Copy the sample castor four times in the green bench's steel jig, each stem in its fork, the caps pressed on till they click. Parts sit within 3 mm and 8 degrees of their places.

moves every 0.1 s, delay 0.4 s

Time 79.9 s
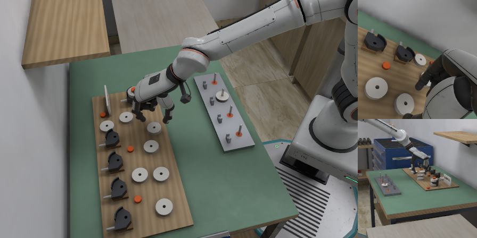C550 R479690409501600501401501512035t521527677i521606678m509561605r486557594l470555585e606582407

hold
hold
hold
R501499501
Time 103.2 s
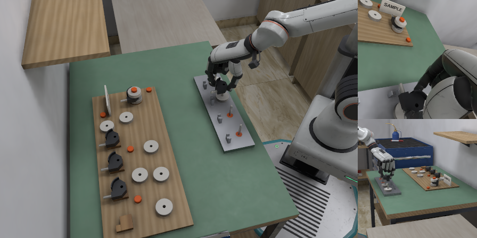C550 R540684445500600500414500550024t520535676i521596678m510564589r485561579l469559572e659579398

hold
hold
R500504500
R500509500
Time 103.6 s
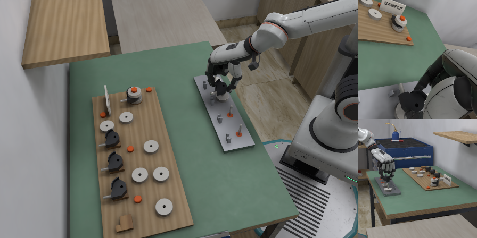C550 R540686445500600500414500550024t520535676i521596678m510564589r485561579l469559572e658578399

R501513500
R501513500
R500512499t503518496
R500509499
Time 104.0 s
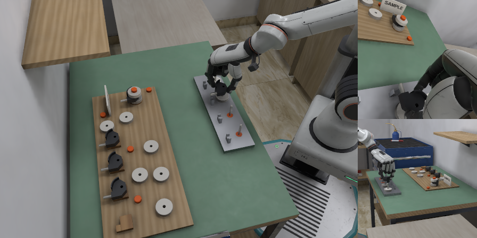C550 R540687445500600500414500550024t520535676i521596678m510564589r485561579l469559572e657578399

R500507500
R500504500
R501502500
hold
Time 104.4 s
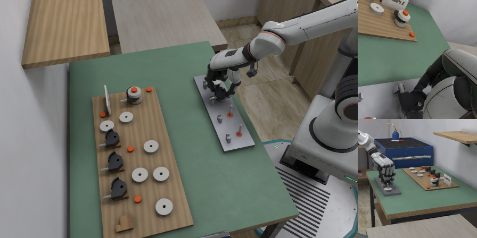C550 R540692445500600500414500550024t521535676i521596678m510564589r485561579l469559572e655578400

hold
R500501499
Rt500518496
hold
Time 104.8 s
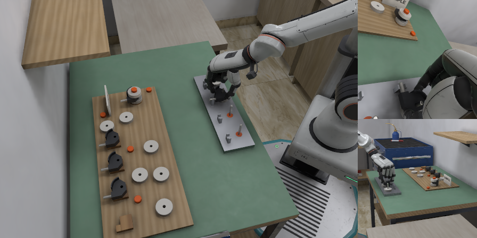C550 R540694445500600500414500550024t522535676i521596678m510564589r485561579l469559572e653577400

Rt500513497i502487497
Rt501504499i501495499
Rt501499500i500501500
R500501500500501500500t501499500i500501500
R500499500t500499500i500502500
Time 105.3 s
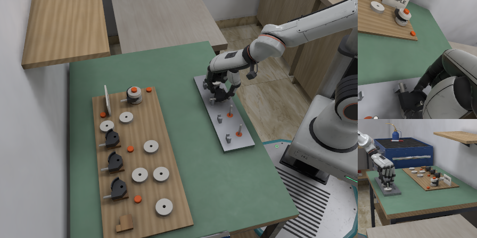C550 R540694445500600500414500550024t521535676i521596678m510564589r485561579l469559572e653577400

R500492500t500498500i500502500
R499482499t500494500i500507500m500499502r500499502l500499502
R495474494m500499508l501496504
R489471486t500497500m500497510r500497508l500499506
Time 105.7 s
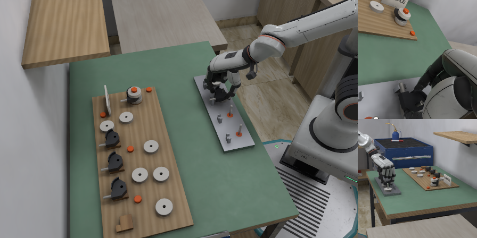C550 R540694445500600500414500551027t522533676i521598678m510564589r485561579l469559572e653577400

R479477475m499499510r500498505l502497506
R470486466m499500507r500499503l501499508
R466494461m500501505r501498505
R465498459m500500503
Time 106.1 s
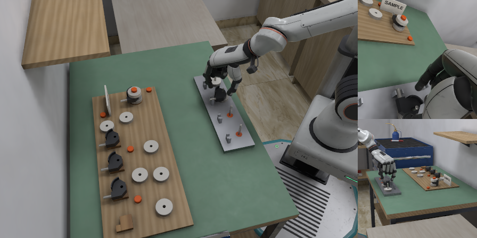C550 R538686444499600500414499551035t521527676i521605678m510563595r486560582l469557575e657578399

R466501458499499500500r500499504l501500502
R466501459r500500502
R466500459r500501502
R466500459
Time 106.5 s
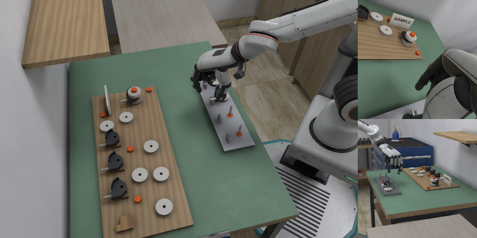C550 R525680429500600501414500552035t521527676i521606678m509562604r486556590l469555583e652577404

R467500460r499501501
R467500460
R466500460
R466500460
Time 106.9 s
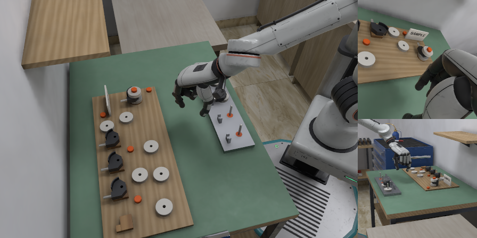C550 R510680412501600501414500551035t521527676i521606678m509561605r486557593l470555585e637576406

R467500460
R467500460
R467500461
R467499461
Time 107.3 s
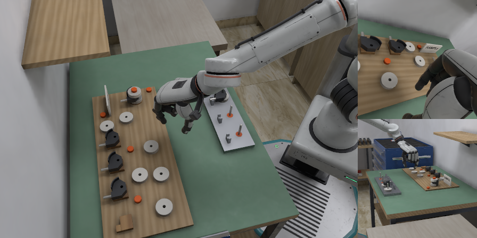C550 R495680394501600500414501551035t521527676i521606678m509561605r486557593l470555585e621578402

R467499460
R466499460
R467501461
R469502464
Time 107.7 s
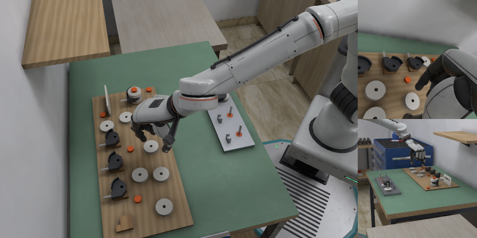C550 R481681379501600500414501551035t521527676i521606678m509561605r486557593l470555585e605584396

R473506468
R478510475
R487513484
R494513493
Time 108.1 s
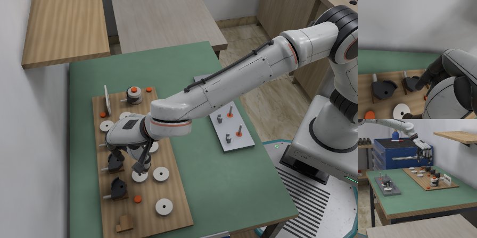C550 R464681360501600500414501551035t521527676i521606678m509561605r486557593l470555585e590594386

R499508499
hold
R501498501500500501500
hold
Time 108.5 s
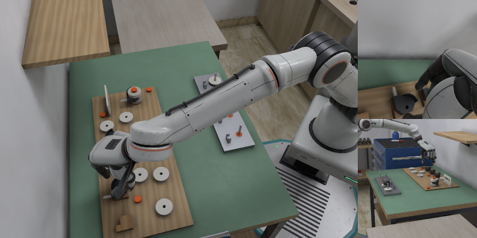C550 R455686350501600500414501551035t521527676i521606678m509561605r486557593l470555585e579605379

R501499500
hold
R501503500500501500500
R501507500500502500500
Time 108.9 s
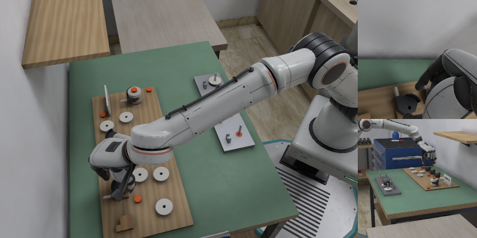C550 R455688350500600500414500551035t521527676i521606678m509561605r486557593l470555585e579605379

R501512500
R501513501
R501512501
R501508501
hold
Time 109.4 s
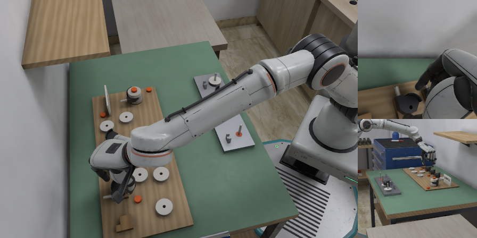C550 R455689350500600500415500552035t521527676i521606678m509561605r486557593l470555585e578606379

hold
R501498500
hold
hold
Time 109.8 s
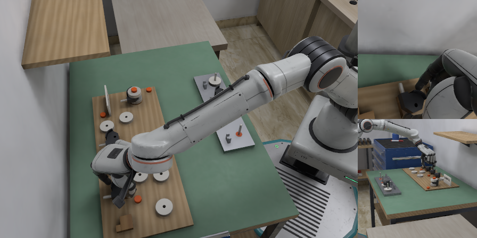C550 R455695350500600500415500552035t521527676i521606678m509561605r486557593l470555585e577607378

hold
R502498501
hold
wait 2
Rt500502501i500497500
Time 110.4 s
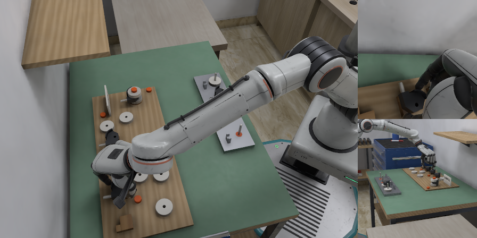C550 R455695350500600500415500552035t521527676i521606678m509561605r486557593l470555585e577607378

R501498500t500504501i500495500
Rt500505500i500495500
Rt500506500i500495500
Rt500505500i500495500
Rt500504500i500495500
Ri500497499
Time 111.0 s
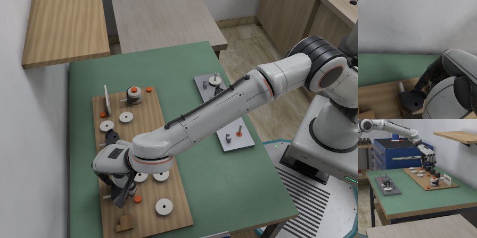C550 R455695350500600500415500552032t522529677i521603678m509561605r486557593l470555585e578607378

Rt500509498i501490498m500500497r500501498l500501497
Rt501517496i502484496m500500495r500500496l501500496
Rt501519495i502482495r500500496l501501496
Rt501519495i502481495m500500495r500500496l501501496
